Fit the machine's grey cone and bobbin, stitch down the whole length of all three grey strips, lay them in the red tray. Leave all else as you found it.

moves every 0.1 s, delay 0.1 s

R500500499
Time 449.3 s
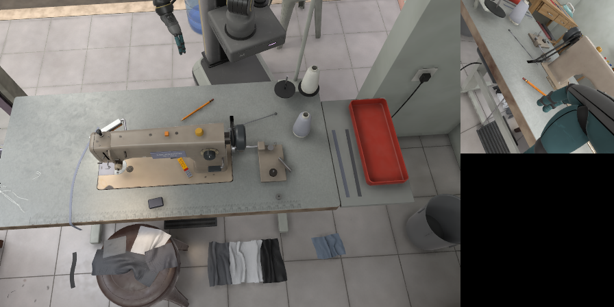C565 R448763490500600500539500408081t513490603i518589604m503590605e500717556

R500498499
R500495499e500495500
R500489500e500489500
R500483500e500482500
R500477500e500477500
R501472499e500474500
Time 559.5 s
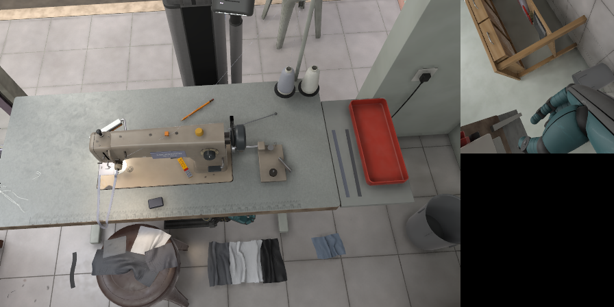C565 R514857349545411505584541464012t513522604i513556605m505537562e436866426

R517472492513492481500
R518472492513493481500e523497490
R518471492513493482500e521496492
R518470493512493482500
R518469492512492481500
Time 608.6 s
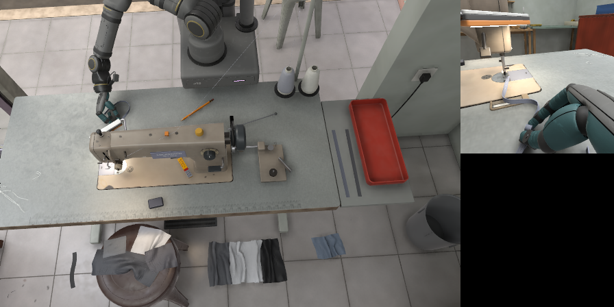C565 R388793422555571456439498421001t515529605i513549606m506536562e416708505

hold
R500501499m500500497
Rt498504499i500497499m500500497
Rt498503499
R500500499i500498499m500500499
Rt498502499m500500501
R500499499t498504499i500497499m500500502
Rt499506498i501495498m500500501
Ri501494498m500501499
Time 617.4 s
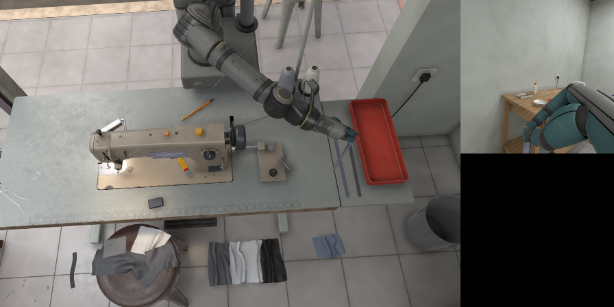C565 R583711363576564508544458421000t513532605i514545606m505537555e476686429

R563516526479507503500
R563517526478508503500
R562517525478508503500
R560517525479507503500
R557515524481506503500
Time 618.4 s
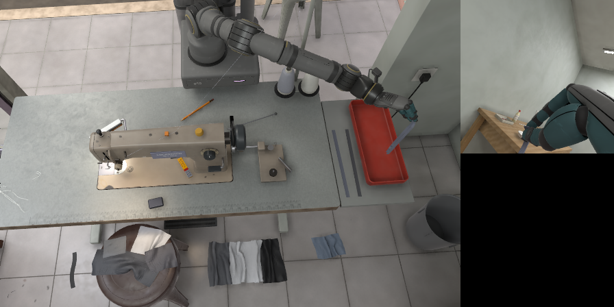C565 R626724380569563463538426444000t513532605i514545606m505537555e509697433

R499499500m500500502
hold
Rt500505499
hold
hold
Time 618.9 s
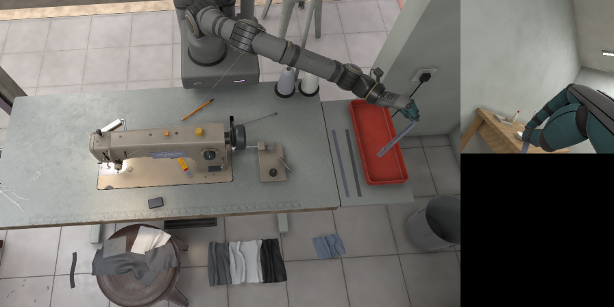C565 R627724380568562462537426445000t513532604i514545605m505537557e510698433

hold
hold
hold
hold
hold
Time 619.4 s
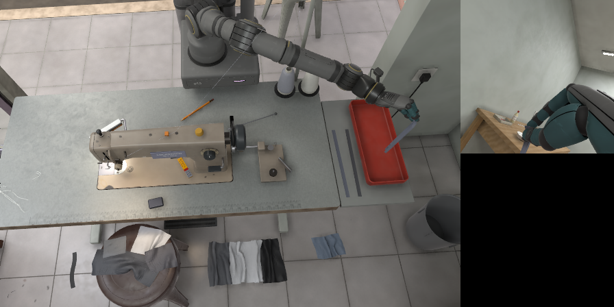C565 R627724380568562462537426444000t513533605i514545606m505537557e510698433

hold
hold
hold
hold
hold
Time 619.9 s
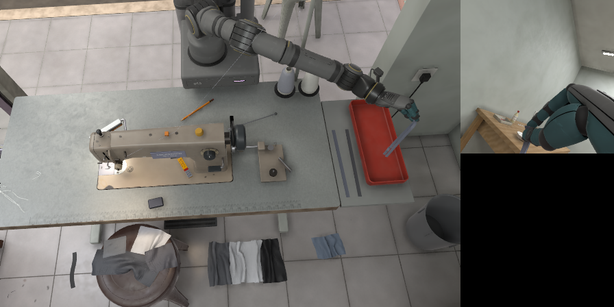C565 R627724380568562462537426444000t513533605i514545606m505537557e510698433

hold
R499511500
R498524501501500500500
R498540504503500501500
R497547510505501501500
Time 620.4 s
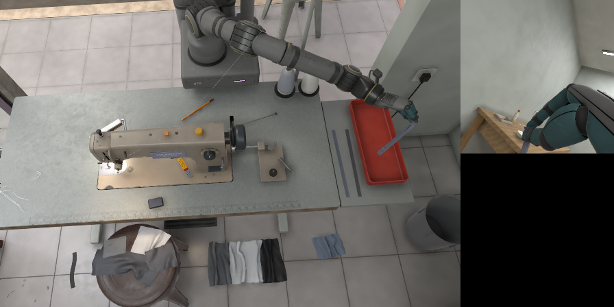C565 R627727380568563462537426444000t513533605i514545606m505537557e510699432

R497549519509502503500
R498547526513504504500
R498544531516504505500e507506502
R498543533517505505500e507506503
R498542533517505506500e507507503
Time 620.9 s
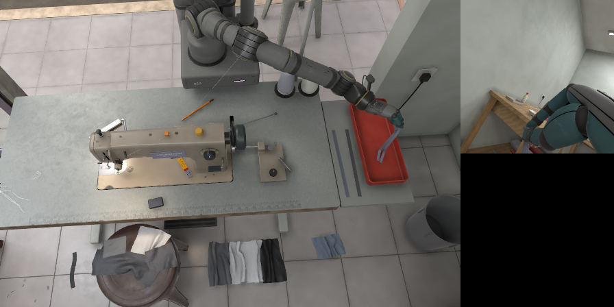C565 R626749389564571470538438432000t513533605i514545606m505537557e513704432

R498542533517505506500
R498542533517505506500
R498542532517504505500
R498542533517504505500
R498542532517504505500
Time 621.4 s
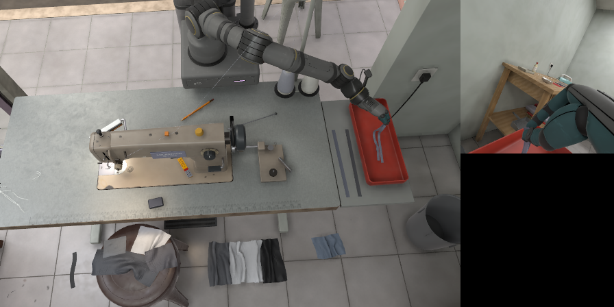C565 R625768404556582486537460416000t513532605i514545606m505537557e517708433

R498543532517505506500
R498541531517505506500
R498535527514504505500
R498526520511503503500e506515502
R498515512e503511500
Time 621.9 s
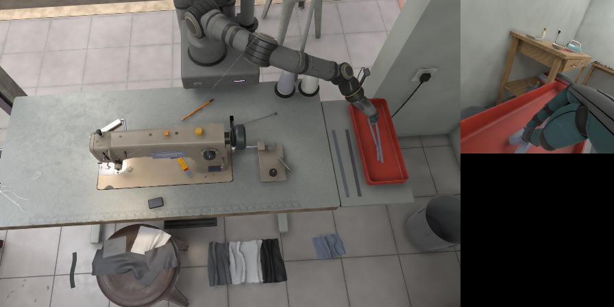C565 R625786418549587502533484407000t513532605i514545605m505537557e521715435

hold
R499501501
hold
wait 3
R498498499
hold
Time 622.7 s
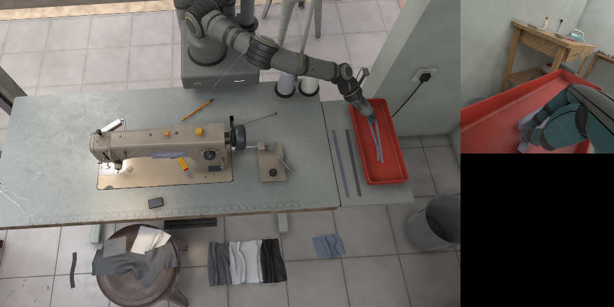C565 R625788420548587505532487406000t513532605i514545605m505537557e521716435

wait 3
Rt500504499i500496499m500500501
Rt500498500i499502500m500500503
Rt500493500i499508500m500500504
Rt500491500i499510500m500500504
Ri499509500
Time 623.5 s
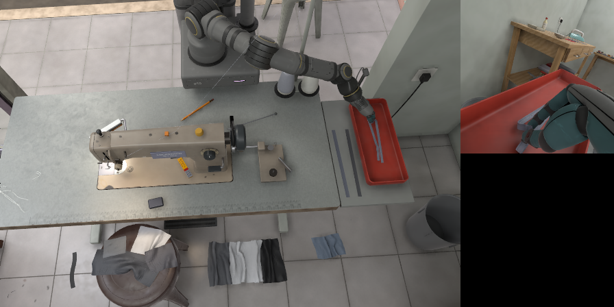C565 R624788420549587505532487406001t512529605i513549605m505537560e521716435

hold
Rm500500501
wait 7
R497495500t500497500i500503500
R494488500
R490479499
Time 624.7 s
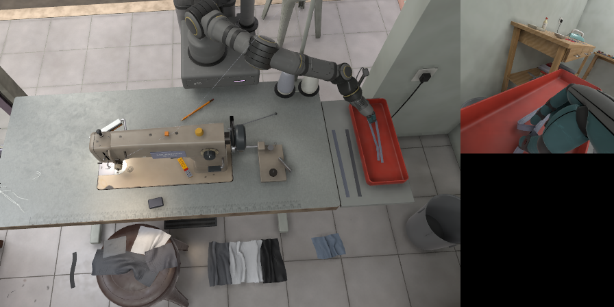C565 R624788420549587505532487406012t512522605i513557606m505537562e520715435

R486473499
R485472498
R487475499
R491483500501500501500
R495491500
